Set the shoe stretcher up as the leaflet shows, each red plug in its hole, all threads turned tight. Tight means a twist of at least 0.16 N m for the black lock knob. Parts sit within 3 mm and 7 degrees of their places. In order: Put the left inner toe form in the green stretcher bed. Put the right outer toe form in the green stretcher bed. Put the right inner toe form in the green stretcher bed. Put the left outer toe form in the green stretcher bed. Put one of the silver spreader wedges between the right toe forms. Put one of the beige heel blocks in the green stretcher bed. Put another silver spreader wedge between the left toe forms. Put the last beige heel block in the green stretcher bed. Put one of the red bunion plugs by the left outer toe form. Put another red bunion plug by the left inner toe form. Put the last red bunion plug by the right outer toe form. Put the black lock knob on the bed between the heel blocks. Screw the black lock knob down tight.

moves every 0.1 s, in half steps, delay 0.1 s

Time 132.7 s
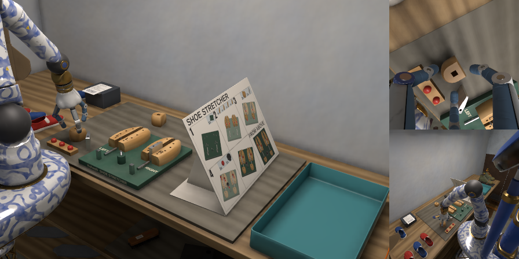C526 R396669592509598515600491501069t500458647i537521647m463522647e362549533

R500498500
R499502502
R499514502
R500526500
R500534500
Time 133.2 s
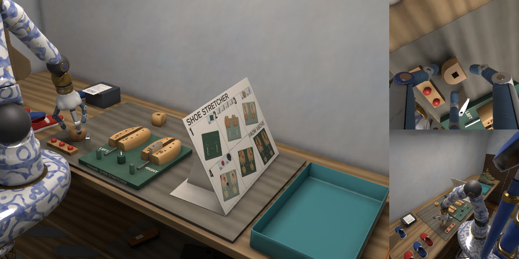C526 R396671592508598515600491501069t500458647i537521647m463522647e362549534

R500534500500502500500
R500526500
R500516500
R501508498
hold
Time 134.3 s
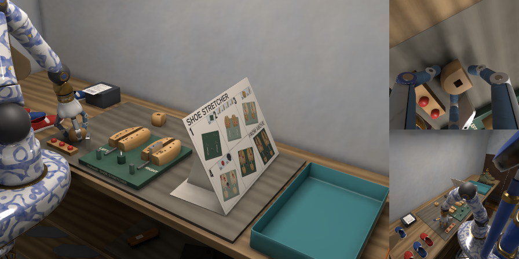C526 R396678592508598515600491500061t500463647i533519647m466519647e362552541

Rt500506500i495497500m504498500
Rt500506500i495497500m504498500
Rt500501499i499499499m504498500
R500500500m504497500
Rt500504499i495497498m503498499
Rt500509498i490494497m506496498
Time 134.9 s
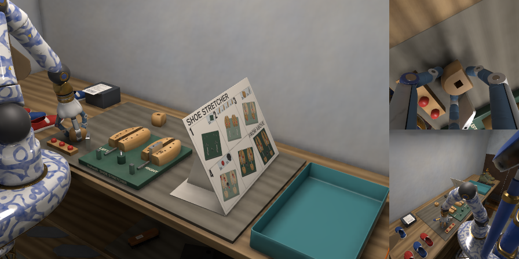C526 R396678592508598515600491500051t500467647i530517647m471517647e362552541

Rt500512497i486492496m510494496
Rm511494496
hold
hold
R500482500
R503460499
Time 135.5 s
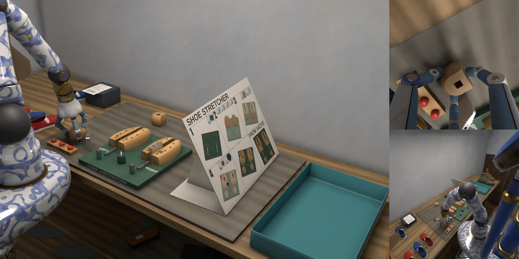C526 R396678592508598515600491500049t500469647i528517647m471517646e362552541

R511438492
R526424481e530470428
R552426465e556468418
R572438450499502502500e586474410
R565464451497502501500e572486432
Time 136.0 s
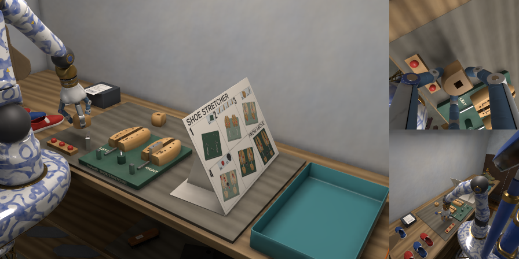C526 R404660586508598516600492500048t500469647i528517647m471517646e368545525

R549486461
R540490470497502496500
R539488470499502497500
R550490459500502500500
R567492441500504500500
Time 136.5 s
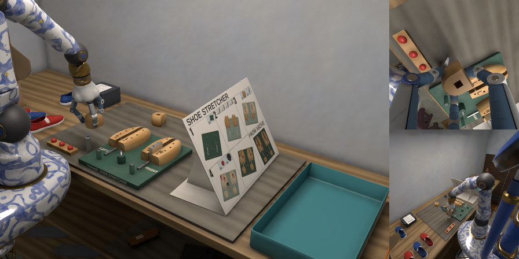C526 R417656576508599515600492499048t500469647i528517647m471517646e374544516

R580494425
R584496416i489491496
R583498409498504499500
R576500403
R571500401498504499500
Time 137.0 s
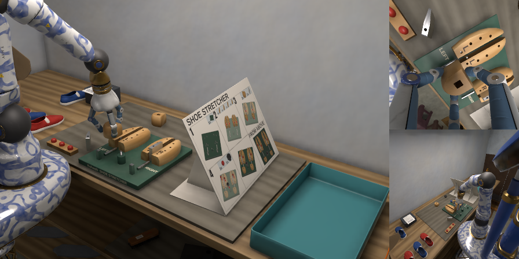C526 R439655555507599515600493496048t500469647i528516647m472517646e377543514

R567500399
R561504403499502497500
R552512412499504497500
R540518433
R525524456
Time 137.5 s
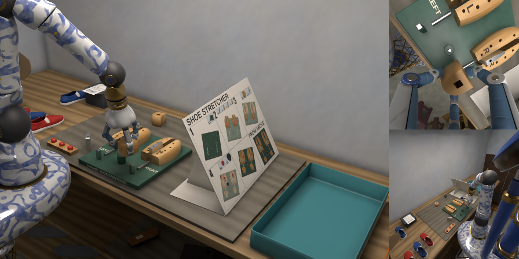C526 R455657530508598516599493493048t500469647i528516647m472517646e387543509

R513522477
R504512491
hold
hold
R500506500498502499500
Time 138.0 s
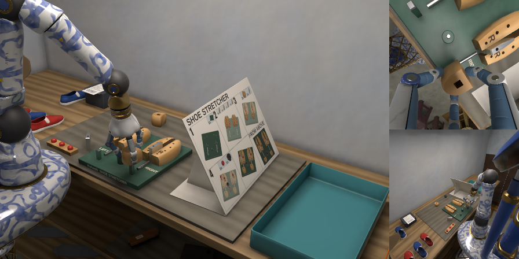C526 R457660526509598515599492493048t500469647i528516647m472517646e392544506

R500514500
R499518502500502500500
R499518502
R500514500
R500510500
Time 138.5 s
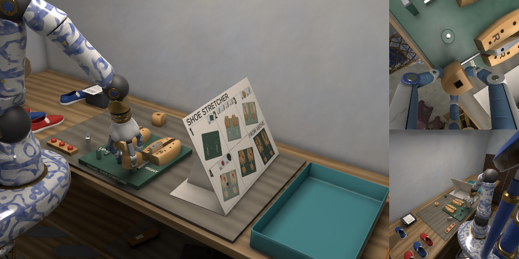C526 R457664526509599514599492492048t500469647i528516647m472517646e395545505

Ri488493496m510493496
hold
hold
R500510500e510502489
R500520500
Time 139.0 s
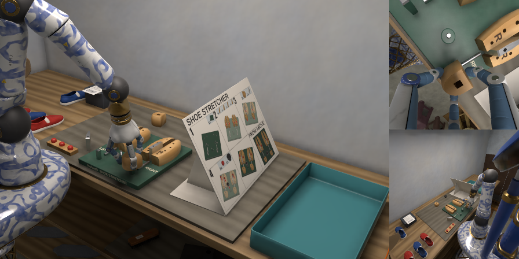C526 R457665526509599514599492492048t500469647i528516647m471516646e396545504

R501526498
R500526500
R498520499
R500514500
hold
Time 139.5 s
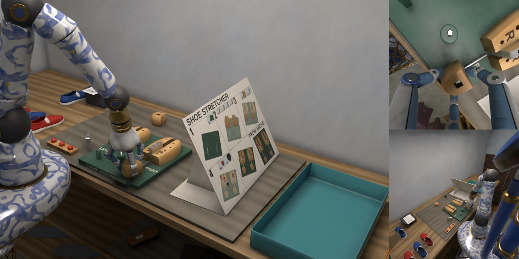C526 R457672526509599514599492492048t500469647i528516647m471516646e402547501

Ri489491496
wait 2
R500500500t500505499i494496499m505497499
Rt500501500i499500500m500500501
Rt500499500i501501500m499500500
Rt500498500i501501500m499501500
Rt500498500i502501500m498501500
Rt500497500i502501500m498501500
Rt500493500i505503500m495503500
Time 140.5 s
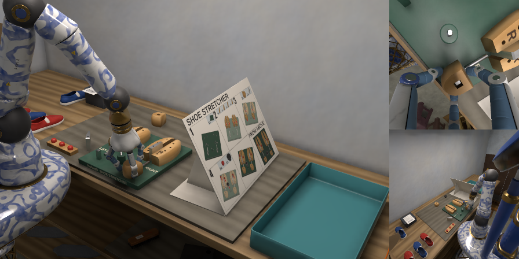C526 R457672526509599514599492492054t500466647i530518647m469518647e403547501

Ri504502500m496502500
Rm498501500
hold
R500498500
R500494500
R500482500
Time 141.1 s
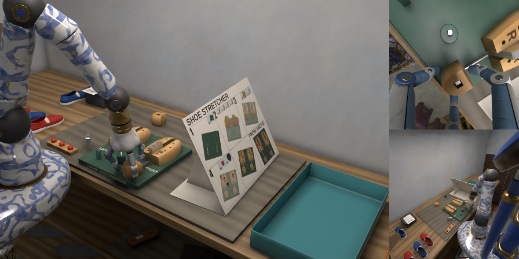C526 R457672526509599514599492492064t500460647i534520647m466520647e403547501

R500468500
R491452509498498499500
R477438525497496496500
R457438548495492496500
R438452570495490497500
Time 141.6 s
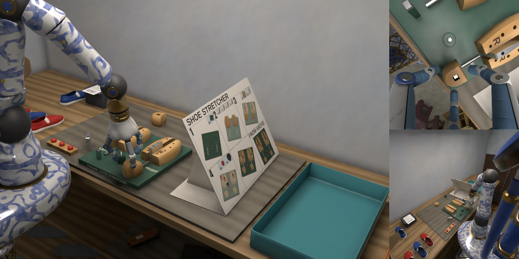C526 R455662528511599513599490493064t500460647i534520647m466520647e391544506

R427472585496486500500
R423484590496484503500
R422492591497484505500e458504520
R422498591498484510500e479502512
R424502592497484512500
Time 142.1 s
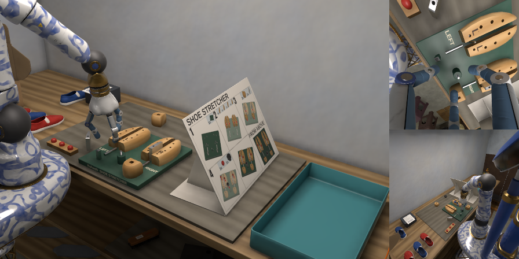C526 R436654550510599510599489506064t500460647i534520647m466520647e371544516

R424508590493484514500
R429518581490486517500
R443526570490488517500
R461530555491490514500
R476536533494494508500
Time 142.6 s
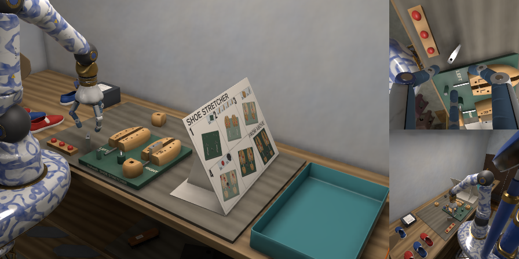C526 R416657571497600501598502519064t500460647i534520647m466520647e390544513

R487530514
R496514505
hold
hold
hold
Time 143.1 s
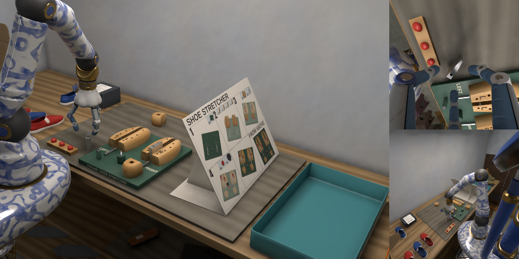C526 R413663576494600498597506521064t500460647i534520647m466520647e405548516

R500500500499500502500
Rt500504500i497498500m502499500
R500508500t500509500i492495500m507496500
R500516500t500507500i495497500m505497500
R502522501502500501500t500509497i489494496m511494497
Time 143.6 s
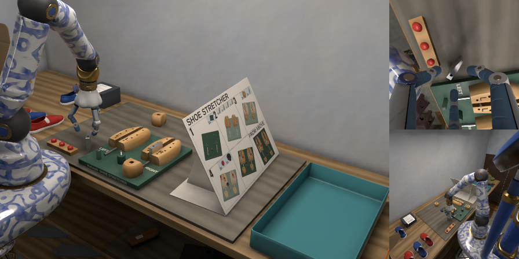C526 R413664576493600498597507521054t500465647i530517647m469518647e406548517

R502526501t500503500i498499500m501499500
R500524500t500504500i496498500m503498500
R500520500t500502500i497498500m503498500e521510508
R500516500t500515495i481489492m519489493
R500510500t500501500i499500500m502499500
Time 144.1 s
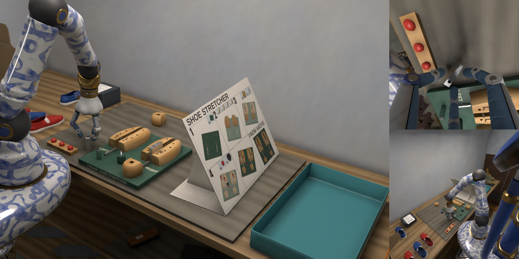C526 R413671576492600499597508521039t500472646i523513646m476514646e411551519

R500504500t500508498i491495497m509495497
Rt500493503i509505504m492505504
hold
Rt500494502
Rt500502500i500500501m501500501
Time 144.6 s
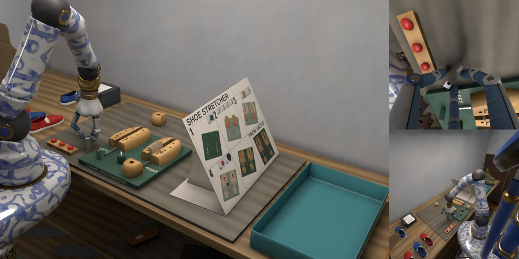C526 R413672576493600499597507521035t500473646i522513646m478513646e413551520

R500500500t500505500i497498500m504498500
Ri496498500
Rt500504500i496498500m504497500
Rt500505500i496498500m504497500
Rt500505500i496498500m504497500
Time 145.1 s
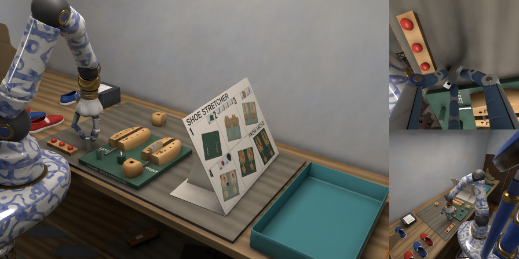C526 R413672576493600499597507521027t500479646i519511646m482511647e413551520

Rt500505500i496498500m505497500
Rt500500501i496498500m505497500
Rt500501500i500499500m501499500
Rt500504498i497497498m504497497
Rt500508496i495496497m505496496
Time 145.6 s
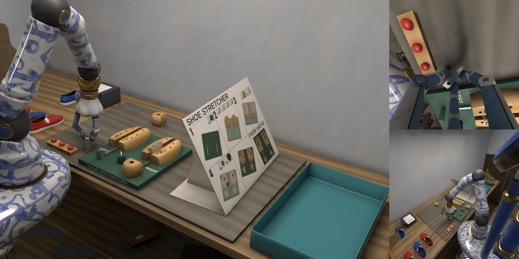C526 R413672576493600499597507521019t500481647i515509647m486508647e413551520

hold
Ri495496498m504496498
Ri497495498
Rt500506498m503495499
R500496500m502495498
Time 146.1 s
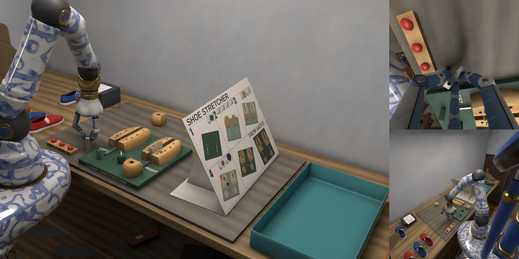C526 R413672576493600499597507521015t500483646i512509645m488508646e413551520

R500478500
R504456500500502500500
R517434497500510500500
R533420496500522500500t500507497i499496499m501495499
R553424490498536499500
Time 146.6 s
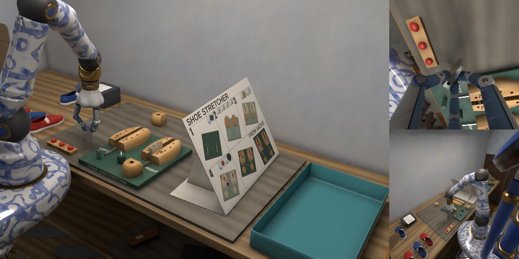C526 R416661576493600499598507516015t500482647i512508645m488508645e406548516

R570442488498546499500
R583464488500554500500e512502488
R586482487500556500500
R579496486498552499500
R568504488498544499500
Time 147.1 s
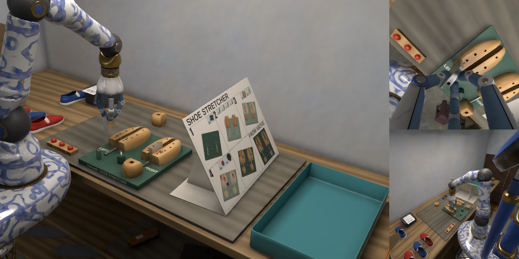C526 R436649573493600502595507471015t500482647i513508645m488508646e402546511

R546514491500532500500
R529518496500520500500t500508497i500495499m501495499
R513512500
R504502500499502497500
hold
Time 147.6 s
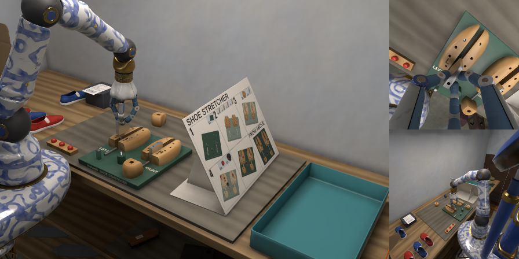C526 R445653571493600503587508451015t500482647i513508646m488508646e410549511

hold
R498506499500502500500
R498514499500506500500
R497518501
R499518502
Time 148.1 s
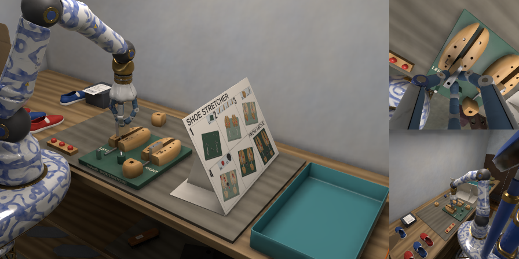C526 R445655571494600503586507449015t500482647i513508646m488508646e410549512

R500516500
R501510498
R500504500
hold
hold
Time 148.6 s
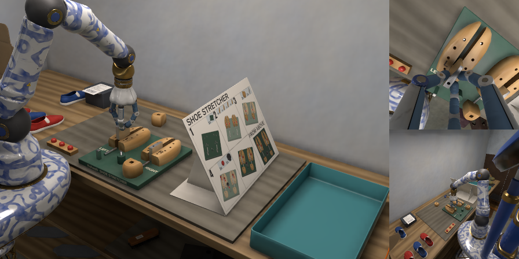C526 R445658571494600503586507449015t500482647i513508646m488508646e412550512

hold
R500510500
R500522500
R500530500
R501530498e523512502
R500524500e520510500
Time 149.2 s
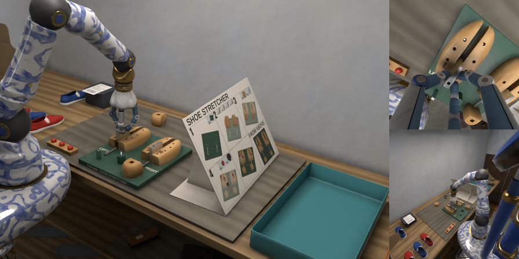C526 R445662571494600503586507449015t500482647i513508646m488508646e415551513

R500516500e513508501
R500508500
hold
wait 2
Rt500504498i500498499m500497499
Rt500500499i499500500m501500500
